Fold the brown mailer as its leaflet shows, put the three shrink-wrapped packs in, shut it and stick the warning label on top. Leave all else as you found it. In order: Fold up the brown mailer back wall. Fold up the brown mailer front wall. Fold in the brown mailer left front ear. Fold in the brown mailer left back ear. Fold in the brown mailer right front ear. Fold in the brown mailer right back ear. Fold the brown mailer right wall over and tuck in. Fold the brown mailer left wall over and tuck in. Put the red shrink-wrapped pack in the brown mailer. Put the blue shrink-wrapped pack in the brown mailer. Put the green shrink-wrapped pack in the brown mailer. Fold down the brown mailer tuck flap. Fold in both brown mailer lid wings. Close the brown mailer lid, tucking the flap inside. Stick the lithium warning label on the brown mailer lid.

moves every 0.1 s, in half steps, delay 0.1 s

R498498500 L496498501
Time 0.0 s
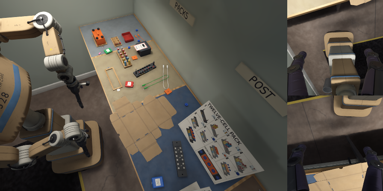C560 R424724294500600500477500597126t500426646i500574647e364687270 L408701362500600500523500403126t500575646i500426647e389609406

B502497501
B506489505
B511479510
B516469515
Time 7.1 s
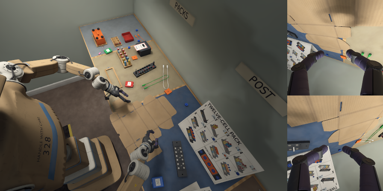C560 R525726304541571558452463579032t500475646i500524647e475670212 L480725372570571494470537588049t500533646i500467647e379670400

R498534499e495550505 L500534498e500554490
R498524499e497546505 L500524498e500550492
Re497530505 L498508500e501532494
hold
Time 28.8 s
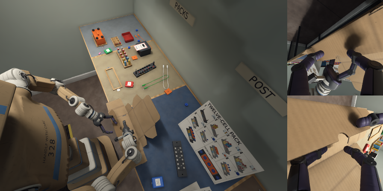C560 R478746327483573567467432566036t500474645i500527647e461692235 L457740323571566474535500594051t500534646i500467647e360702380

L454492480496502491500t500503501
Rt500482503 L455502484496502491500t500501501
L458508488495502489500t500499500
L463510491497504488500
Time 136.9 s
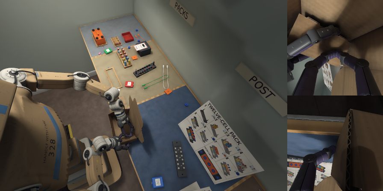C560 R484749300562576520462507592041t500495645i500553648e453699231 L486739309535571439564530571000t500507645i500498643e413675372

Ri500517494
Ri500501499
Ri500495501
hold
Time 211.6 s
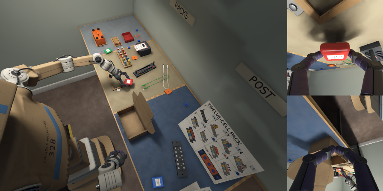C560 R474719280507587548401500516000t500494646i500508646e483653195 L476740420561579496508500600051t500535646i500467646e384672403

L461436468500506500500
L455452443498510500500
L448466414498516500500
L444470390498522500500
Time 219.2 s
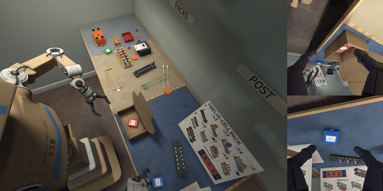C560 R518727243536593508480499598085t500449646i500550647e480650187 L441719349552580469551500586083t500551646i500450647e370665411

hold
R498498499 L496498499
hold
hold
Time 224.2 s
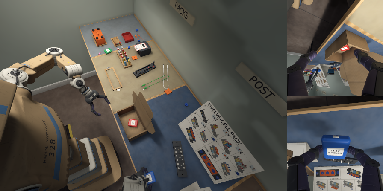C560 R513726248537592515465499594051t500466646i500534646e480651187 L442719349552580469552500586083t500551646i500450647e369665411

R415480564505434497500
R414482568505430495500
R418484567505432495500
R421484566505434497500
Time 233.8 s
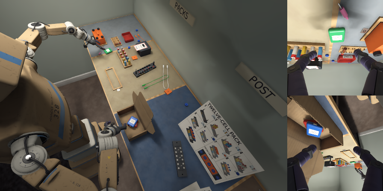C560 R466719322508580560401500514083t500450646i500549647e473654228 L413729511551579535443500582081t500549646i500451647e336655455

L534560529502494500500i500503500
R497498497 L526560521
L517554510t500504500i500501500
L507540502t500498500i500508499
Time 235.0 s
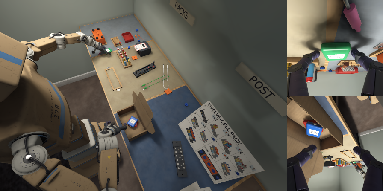C560 R466719322508580560401500514083t500450646i500549647e473654228 L421750518549579536441500580070t500544646i500457647e360668450

hold
hold
L497494497
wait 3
Lt500495500i500505500
hold
Lt500495500
Lt500495500i500505500
Lt500495500i500505500
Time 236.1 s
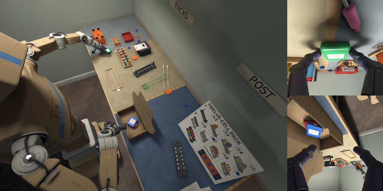C560 R466719323508580560401500514083t500450646i500549647e473654228 L421750518549579537441500580061t500539646i500461647e360668450

Lt500495500i500505500
Lt500501500i500506500
Lt500494499i500509498
Lt500487497i500518495
Lt500481496i500525493
hold
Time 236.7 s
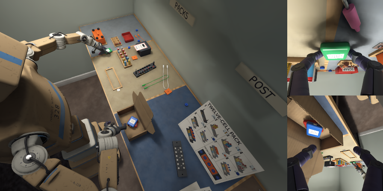C560 R466719323508580560401500514083t500450646i500549647e473654228 L421750518549579537441500580051t500535646i500467646e360668450

L499494494t500481495i500525493
hold
hold
hold
L499484496
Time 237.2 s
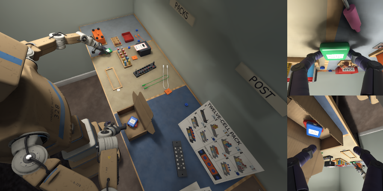C560 R466719323508580560401500514083t500450646i500549647e473654228 L421750518549579537441500580051t500534646i500467646e360668450

L497470497
L494448493
L489432490
L482424484
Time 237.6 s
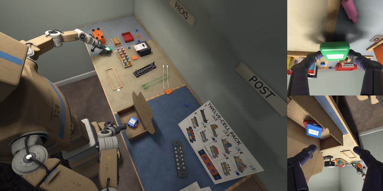C560 R466719323508580560401500514083t500450646i500549647e473654228 L421743518549579537440500580051t500534646i500467646e355665452

L477426473500502500500
L479442456500506500500
L485462438500512498500
L492474416498520499500
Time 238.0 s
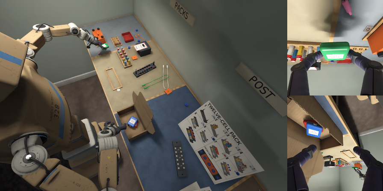C560 R466719322508580560401500514083t500450646i500549647e473654227 L417730511550579536443499582051t500534646i500467646e340656455

L499474393498526500500
L505476375500532500500
L509478360500538500500
L514482344498542500500
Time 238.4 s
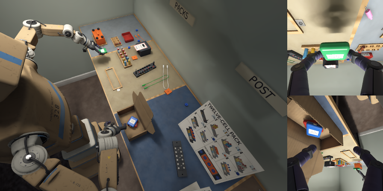C560 R466719323508580560401500514083t500450646i500549647e473654227 L417725487556579525460499592051t500534646i500467646e329650455

L519484339498544500500
L522486334498548500500
L523486332498550500500
L525486331498550499500e538530503
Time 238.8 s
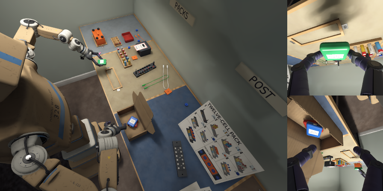C560 R466719322508580560401500514083t500450646i500549647e473654228 L422722452561579505492499600051t500534646i500467646e326648454

L526488335498548499500e554538503
L527488339498546500500e573546503
L524490352498542500500e585548496
L520490370500538500500
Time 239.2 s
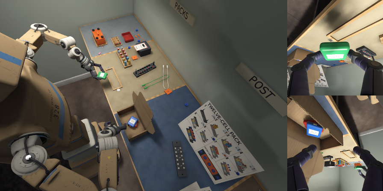C560 R466719322508580560401500514083t500450646i500549647e473654228 L428720417559579484527500596051t500534646i500467646e337655455

L517490385500532500500
L512492406500526500500
L508492430498520500500
L503494460
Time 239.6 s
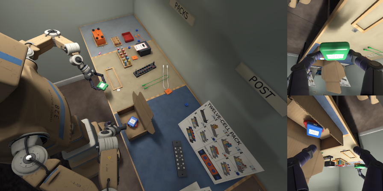C560 R466719322508580560401500514083t500450646i500549647e473654228 L432719394554579472547499588051t500534646i500467646e354664453

hold
L498496499
hold
hold
hold
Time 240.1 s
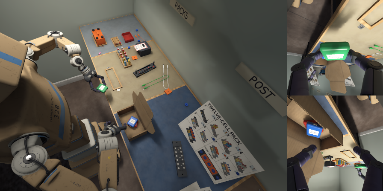C560 R466719322508580560401500514083t500450646i500549647e473654228 L432719390553579470550500587051t500534646i500467646e359665452

hold
L499498502
L499500502
hold
hold
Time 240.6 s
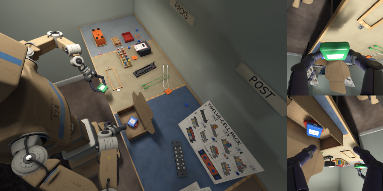C560 R466719322508580560401500514083t500450646i500549647e473654228 L432719391553579470549500587051t500534646i500467646e358665452

hold
B500496500
B501483500
B501470500
B501464501
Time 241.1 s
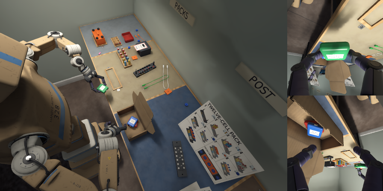C560 R467719321508580559401500514083t500450646i500549647e475654225 L433719389553579469549501587051t500534646i500467646e360665449

B501469501
B501483500
hold
hold
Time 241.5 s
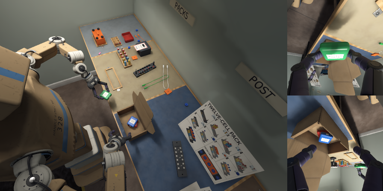C560 R474719307508579560401499514083t500450646i500549647e481654214 L440719376553580470549500587051t500534646i500467646e365665438

hold
hold
hold
hold
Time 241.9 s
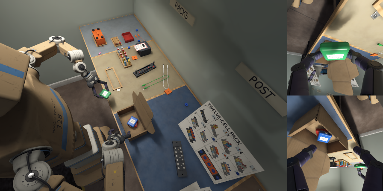C560 R473719310508580560401500514083t500450646i500549647e480654214 L439719378553579470549500587051t500534646i500467646e365665438

hold
hold
L521484474496498501500
L544472444494494501500
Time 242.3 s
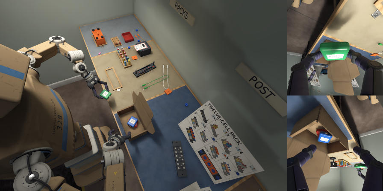C560 R473719309508580560401500514083t500450646i500549647e480654214 L439719378553579470549500587051t500534646i500467646e365665438

L564464423492492502500
L573464412492492502500
L576474405
L577486401498496500500e615484421
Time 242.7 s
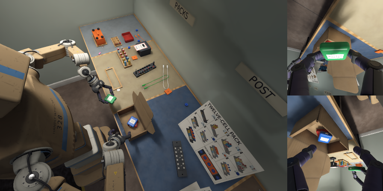C560 R473719309508580560401500514083t500450646i500549647e481654215 L452713363553578468545506589051t500534646i500467646e387666430

L580510390504496499500e608484404
L583532385507496496500
L577548403509496494500
L566556441507496494500
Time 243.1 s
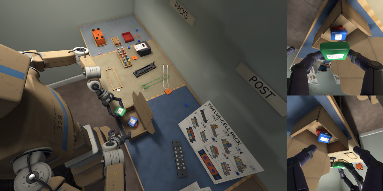C560 R473719309508580560401500514083t500450646i500549647e481654214 L471716340554579471543504590051t500534646i500467646e411665409

L559566481
L549570517501498498500
L535566524
L521554518
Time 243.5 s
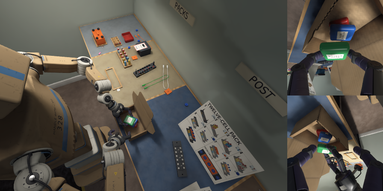C560 R473719309508580560401500514083t500450646i500549647e481654215 L485730333556579475541500591051t500534646i500467646e414670397

L509536510
L499520506
L497510503
L497502503
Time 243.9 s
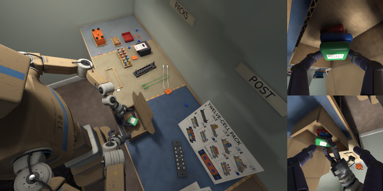C560 R473719309508580560401500514083t500450646i500549647e481654214 L489738335556579475541500591051t500534646i500467646e413673396

hold
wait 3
L497496503
hold
hold
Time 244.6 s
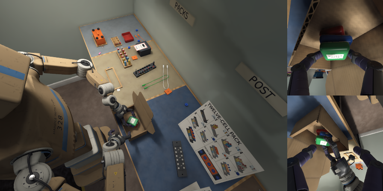C560 R473719309508580560401500514083t500450646i500549647e481654215 L488739335556579475541500591051t500534646i500467646e413674396

hold
Lt500491498i500513497
Lt500499500i500501500
Lt500502500i500498500
Lt500504500i500496500
Lt500510500i500490500
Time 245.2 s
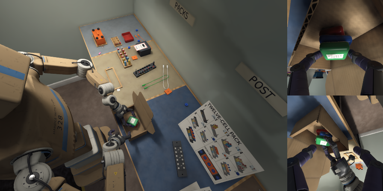C560 R473719309508580560401500514083t500450646i500549647e481654215 L488739336556579475541500591054t500536646i500464647e413674396

Lt500510500
Lt500506500i500494500
hold
hold
